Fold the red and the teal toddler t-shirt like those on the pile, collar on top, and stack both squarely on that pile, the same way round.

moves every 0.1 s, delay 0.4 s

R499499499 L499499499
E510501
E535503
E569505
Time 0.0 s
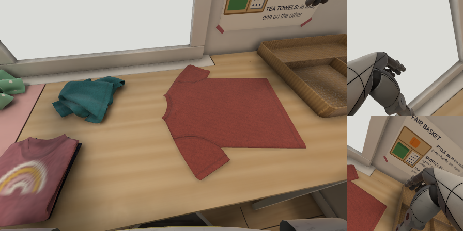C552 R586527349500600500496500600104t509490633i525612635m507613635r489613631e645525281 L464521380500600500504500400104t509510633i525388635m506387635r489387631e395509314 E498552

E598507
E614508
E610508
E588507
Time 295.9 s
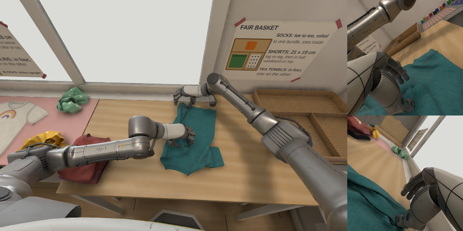C552 R511653392467594508409466522043t514521634i525580635m506580635r489580631e586601306 L512651331529595508408530476043t514479634i525420635m507420635r489420632e392615292 E509552

R503498498496500484500 L508499500500500502500
R504498498497500485500t500501500 L508500500500500502500
R506498498497500486500 L509500501
R509498497498500490500 L511499501
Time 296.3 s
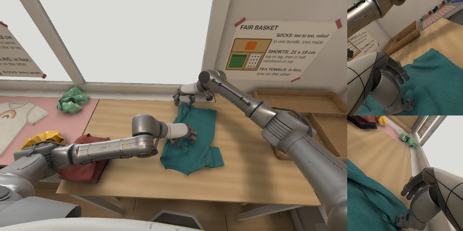C552 R513653391489599502403489523043t514521634i525580635m506580635r489580631e585595310 L514652331526596507407527475042t514478634i525420635m507420635r489420632e395615294 E509552

R511498497499499493500 L513499501
R513499496499500495500 L515500501
R515499496499500496500 L515500502
R517499495499500497500 L511499503500500501500
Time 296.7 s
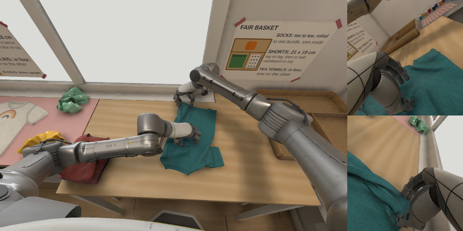C552 R516653391511599497403511523042t514522634i525580635m506580635r489581631e581589315 L518652332524597506406525475042t514478634i525420635m507420635r489420632e399616296 E509552

R518496495499500498500 L507496504500501502500
R520490493500500500500 L502491504500502503500
R522482491501500503500e527494494 L498485504499503505500
R523475488501500504500 L496480505499504506500
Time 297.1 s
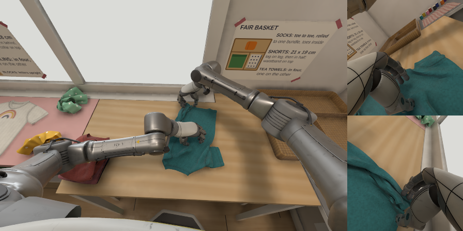C552 R522653390518598496404518523042t514522634i525580635m506580635r489581631e583587315 L524652333524597506406524475042t514478634i525420635m507420635r489420632e404618298 E509552

R525471487501500504500 L496476505499504505500
R526473486500500505500 L495476506498503505500m500501500
R527477484500500504500 L493479508499503505500
R528482482500499503500 L492482509499504504500
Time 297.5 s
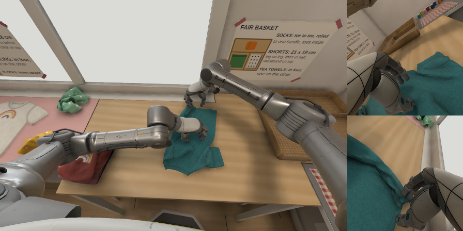C552 R531648387516599497404517523042t514522634i525580635m506580635r489581631e592586313 L524648335518598505404518478042t514478634i525420635m507420635r489420632e407614305 E509552

R528487479499497502500 L491485510499505503500
R529490476499497501500 L490487512500505502500
R531490472499497501500 L488488514500504502500
R533491468499497501500 L487489515500504502500
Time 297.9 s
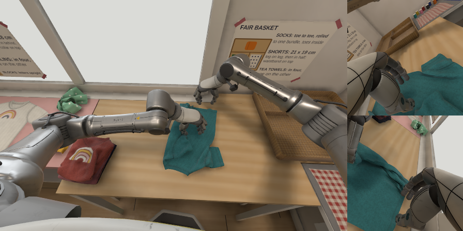C552 R542637381511599499403511523042t514522634i525580635m506580635r489581631e607583306 L521639339511599502402511483042t514478634i525420635m507421635r489420632e406603315 E509552

R533493466499497502500 L486490516500504501500
R531495465 L486492516500504501500
R529496467500498501500 L487493515500503502500
R523497474 L489495513499503501500
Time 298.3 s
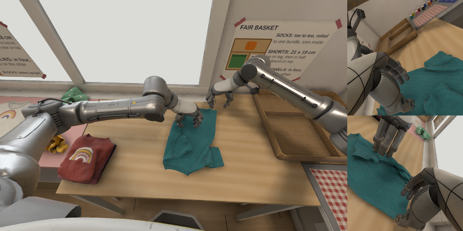C552 R555633370509600499402509518042t514522634i525580635m506580635r489581631e621582297 L516633345508600501401508490042t514478634i525420635m507421635r489420632e403593320 E509552

R516499482499499501500 L492496509
R507499490 L495498504500501501500
hold
L499500499
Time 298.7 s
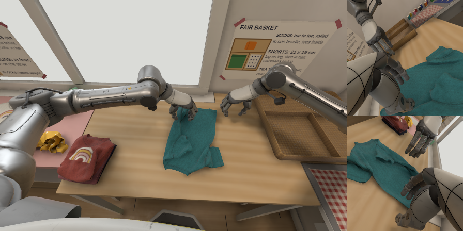C552 R569631357508600500401507515042t514522634i525580635m506580635r489580631e635580283 L510630352506600501400506496042t514478634i525420635m507421635r489420632e399585323 E509552

hold
hold
hold
hold
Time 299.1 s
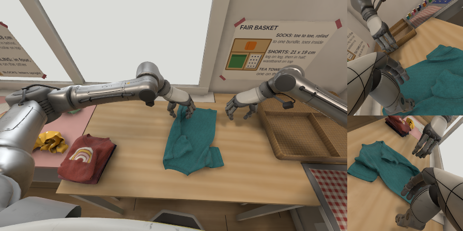C552 R572631353507600499401507515042t514522634i525580635m506580635r489581631e638579278 L508630354505600500400505497042t514478634i525420635m507421635r489420632e399583324 E509552

R499499500 L498499499
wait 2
R499500497 L500500500t500501500i500499500m500499500r500499500
R497501492500499499500e501498500 L500501504500500499500t499504500i500496500m500495500r500496500
R495503485500498499500 L499502510500501498500t499508500i500492500m500492500r500492500
R492505478500497499500 L498505516500503496500
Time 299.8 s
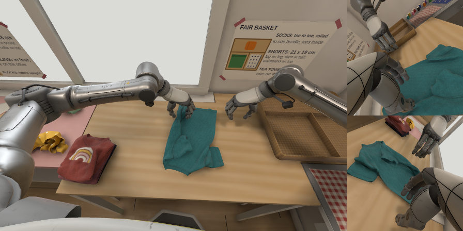C552 R571631353507600499401507515042t514522634i525580635m506580635r489581631e638579278 L508630354505600500400505497042t514478634i525420635m507421635r489420632e398583323 E509552

R489509471500497498500 L498508521500504495500
R488511468500497498500 L499511523500504495500
R487513467500496498500 L499513524500504495500
R487515468499496498500 L499516522500504495500
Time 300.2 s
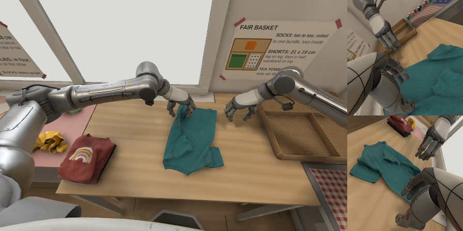C552 R571632350508600499401508513042t514522634i525580635m506580635r489581631e639578277 L508630356506600500400506498050t513482634i525416635m507416635r489416632e399583324 E509552

R487516469499496498500 L500519520501504494500
R486518470500497499500 L500523519501504495500
R485520471500497499500 L500526518500504496500
R487521474500497499500 L500527515499504496500
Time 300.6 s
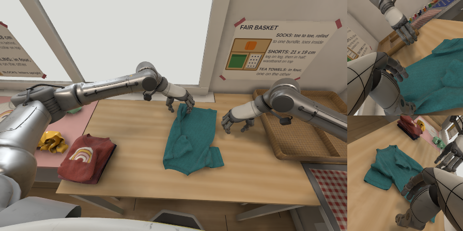C552 R566637337511599500401511508042t514522634i525580635m506580635r489581631e641581271 L508635366514599499401514504057t513486634i525412635m507413635r489412632e402584325 E509552

R489520480500497499500 L500525511500503496500
R493517488 L501520507501502497500
R497514494 L501515503
R499511497 L502511500
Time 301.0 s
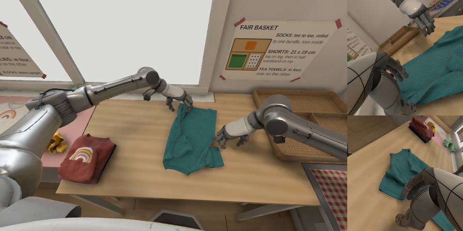C552 R560645324513599500401513503042t514522634i525580635m506580635r489581631e642586266 L508646375521598497403522511057t513486634i525412635m507413635r489412632e408590325 E509552

R499509498 L502509499
R499507499 L502509499
R500505501 L503510499
hold
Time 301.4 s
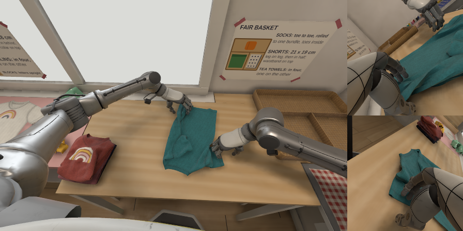C552 R558653319514599500401514501042t514522634i525580635m506580635r489581631e640591264 L509655379526597496405526514057t513486634i525412635m507413635r489412632e414595324 E509552

L502510499499500498500t500499501
hold
hold
L501507499
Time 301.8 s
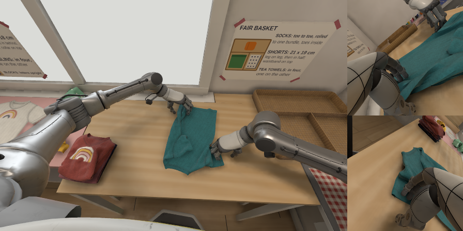C552 R557656319514599500401514501042t514522634i525580635m506580635r489581631e639593264 L510656380524597497404524514058t513487633i525412635m507413635r489412632e416595326 E509552

L500504500t500498501
R502500500 L500501500
R503500499 L501499499
R504501498 L504499498
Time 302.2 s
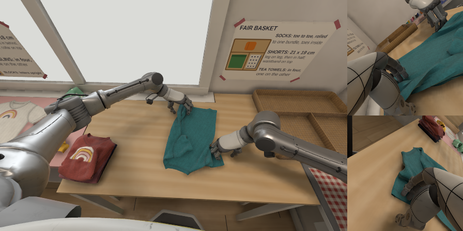C552 R557656320514599500401514501042t514522634i525580635m506579635r489581631e640593265 L510656380523597497404523513058t512487634i525412635m507413635r489412632e416595327 E509552

R505501498i500500501m500500501 L507499498
R506500499 L509499497
R507501499 L510499497e508499503
R507501499i500499500m501500500 L509496498
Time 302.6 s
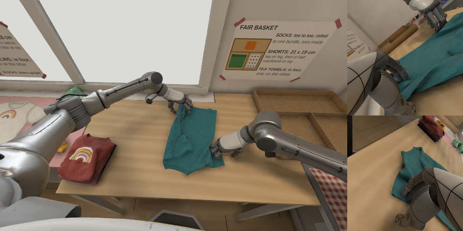C552 R558656319514599500401514501042t514522634i525580635m506580635r489581631e640593263 L510655380524597497404525514057t513486634i525412635m507413635r489412632e416595325 E509552

R507501499 L507493500
R507501499i500499500 L506492500t500500499
R506501499 L507492500t500501499
R506501500 L508493501
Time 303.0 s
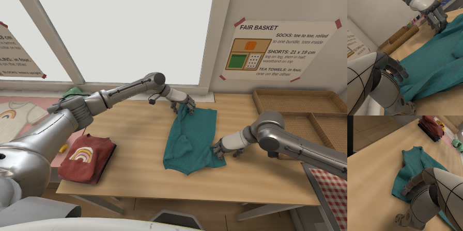C552 R560656319513599500401513501042t514522634i525580636m506580636r489581631e641592262 L514655379525597496404526514057t513485635i525412635m507413635r489412632e418595326 E509552

R506501500i500499499 L509495502t500501500
R505501499m499500499 L510496503
R505501499 L509497503
R504500499m499500500 L507498502
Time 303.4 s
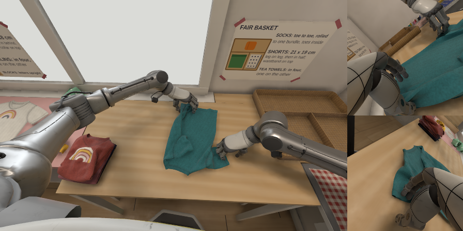C552 R563656319513599500401513501042t514522634i525580636m507580636r489581631e642590261 L517652379526597496404526514057t513486634i525412635m507413635r489412632e420594327 E509552

R503500499 L505498501
hold
hold
Ri501501500
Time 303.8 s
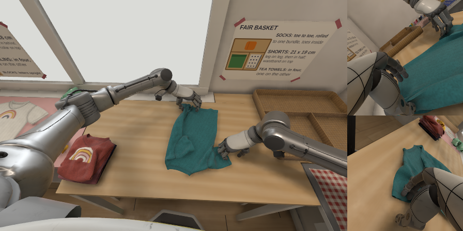C552 R565656319514599500401514501041t514522634i525579635m506580635r489581631e643589260 L521651381526597496404526514058t513486634i525412635m507413635r489412632e423593329 E509552

Ri501501501
hold
Ri500501501 L500499501
Rm501499500 L500499502
L500498504
L500497506
Ri500502500 L500497507
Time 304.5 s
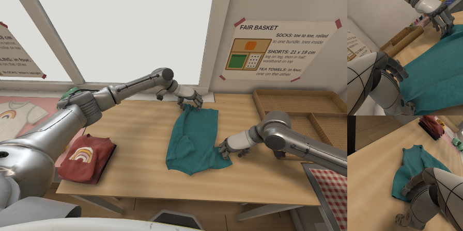C552 R565656319514599500401514501042t514522634i525579635m506580635r489581631e643589260 L522651382526597496404526514058t513486634i525412635m507413635r489412632e425593329 E509552

L501497507
L501497506
L501497506
Rm499500500 L501498507
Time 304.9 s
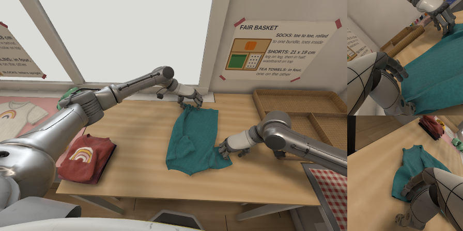C552 R565656319514599500401514501041t514522634i525579636m507579635r489581631e643589260 L523650384526597496404526514058t513486634i525412635m507413635r489412632e427593330 E509552

L502498506
L501498504
Ri500502500 L500498502
Rm500501500 L500498501
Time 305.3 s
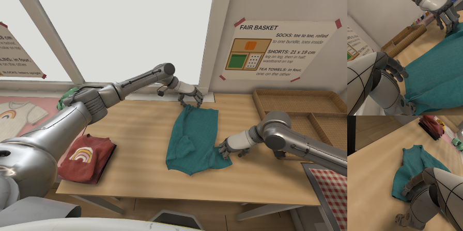C552 R565656319514599500401514501041t514522634i525579635m507579635r489581631e643589260 L523649387526597496404526514058t513486634i525412635m507413635r489412632e430591331 E509552

Rm500501501
Ri500502501 L499499499
hold
hold
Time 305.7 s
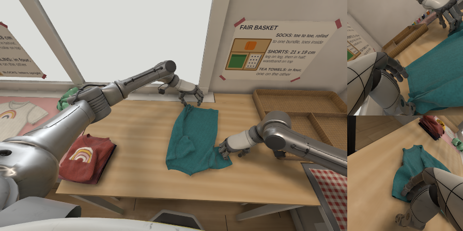C552 R565656319514599500401514501041t514522634i525579635m506579635r489581631e643589260 L524649389526597496404526514058t513486634i525412635m507413635r489412632e433591332 E509552

Rm501501500
hold
hold
Ri500503500
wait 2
L496500501499500496500t501496500i500503500m500503500r500504500
L494501503499500493500t501495500i500505500m500505500r500505500
Rm499500500 L494501502499500495500t501495500r500505500
L496500500500500498500t501496500i500505500m500505500r500505500
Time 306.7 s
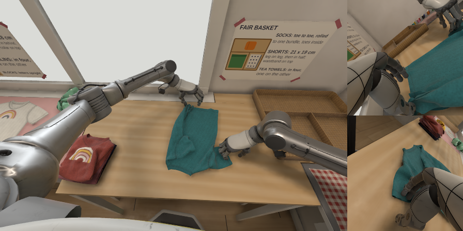C552 R565656319514599500401514501042t514522634i525580635m507580635r489581631e643589260 L524649390526597496404526514058t513486634i525412635m507413635r489412632e433591332 E509552

Ri500502500 L497500499t501496500i500504500m500505500r500505500
L497500500i500504500r500505500
L496500500t501497500i500504500m500504500r500506500
L496500500t501497500i500504500m500504500r500506500
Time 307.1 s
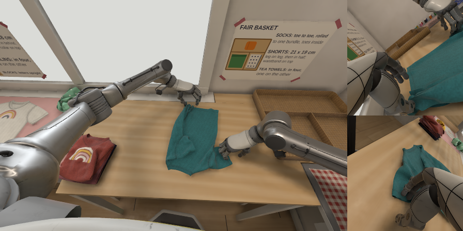C552 R566656319514599500401514501042t514522634i525580635m506580635r489581631e643589259 L523649391532595495406533514048t513481634i525417635m507417635r489417632e433592331 E509552

L496500499t501496500i500504500m500504500r500506500
Ri501501501 L496500499i500504500m500504500r500506500
L496500500t501497500i500504500m500504500r500506500
Rm501500500 Lt501497500i500504500m500504500r500506500
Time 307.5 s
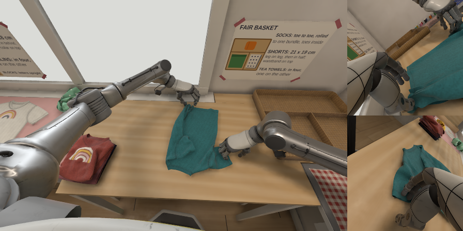C552 R565656319514599500401514501042t514522634i525580635m506580635r489581631e643589260 L522650391532595496406533514039t514478634i525422635m506423635r489424632e432593331 E509552

L497500500t501496500i500504500m500504500r500506500
L496500500i500504500m500504500r500506500
Lt501496500i500504500m500504500r500506500
Ri500502500 L497499499i500504500m500504500r500506500
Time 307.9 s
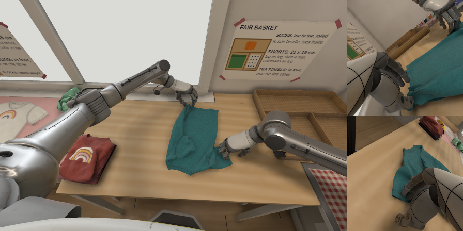C552 R565656319514599500401514501042t514522634i525580636m506580635r489581631e643589260 L520650391532595496406533514030t515474634i525427635m506428635r489431632e432593331 E509552

L496500499t501496500i500504500m500505500r500506500
L496500500t501496500i500504500m500505500r500506500
Rm499499500 L496500500i500504500m500505500r500506499
L497500499t501496500i500504500m500505500r500505499
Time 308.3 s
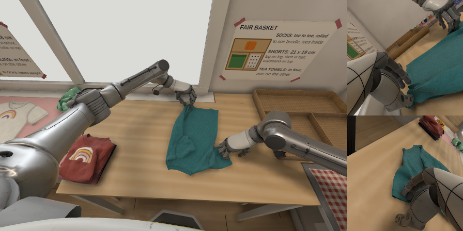C552 R565656319514599500401514501042t514522634i525579636m507580635r489581631e643589260 L519651392532595496406533514021t515469634i525432635m506433635r489439632e432593330 E509552

L496500499i500505500m500505500
L496500500t501496500i500505500m500505500
Lt501496501i500505500m500505500
Li500505500m500505500
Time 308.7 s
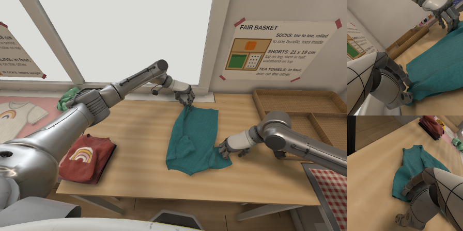C552 R565656319514599500401514501042t514522634i525580635m506580635r489581631e643589260 L518651392532595496406533514011t516465634i525437635m506439635r489446631e431593330 E509552

Lt501496501i500505500m500505500
Rm500501500 Lt501494500i500505499
Lt501492499
Lt502490499
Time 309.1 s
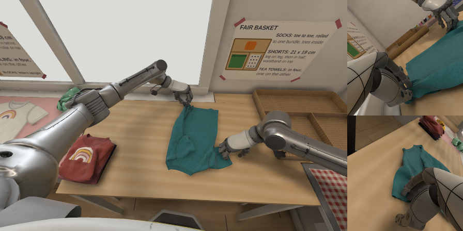C552 R565656319514599500401514501042t514522634i525580635m506579635r489581631e643589260 L517652392532595496406533514000t517461634i525443636m506445635r489449631e431593330 E509552

Rm501500500 Lt502479493i497510496m499507496
Lt505464483i494519491m499512493
Lt507452471i492527486m498516490
Rm500500501 Lt507454472i492526486
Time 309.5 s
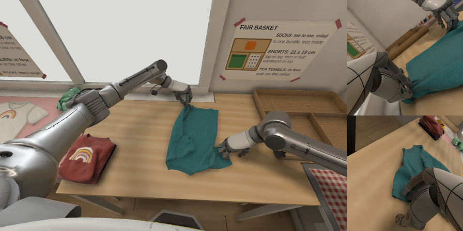C552 R565656319514599500401514501042t514522634i525580635m506580635r489581631e643589260 L517652392532595496406533514000t517460636i526446636m507447637r489449631e431593330 E509552

Lt507455473m496515491
Lt506455473
Lt506455473
Lt506455473
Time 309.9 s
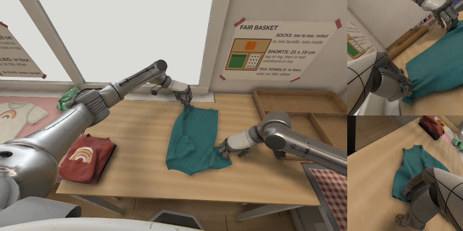C552 R566656319514599500401514501042t514522634i525580635m507580635r489581631e643589260 L517652392532595496406532514000t517456635i526447635m508447636r489449631e431593330 E509552

Lt506455473
L496497499t506455473
L493495499t506455473e497495502
Rm499500500 L490494499500500499500t506455473
L488493500t506455473
L485494500500500499500t506455473
Rm500501499 L485495500499500499500t506455473
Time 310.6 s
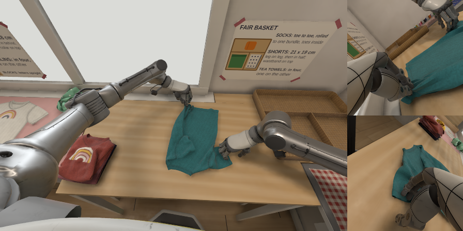C552 R565656319514599500401514501042t514522634i525580635m507580636r489581631e643589260 L516651392532595496406532514000t517455635i527447635m507448636r489449631e430593330 E509552

L484497500499500498500t506455473
L484499499t506455473
L484500498500500498500t506455473
Rm500500501 L483499498t506455473
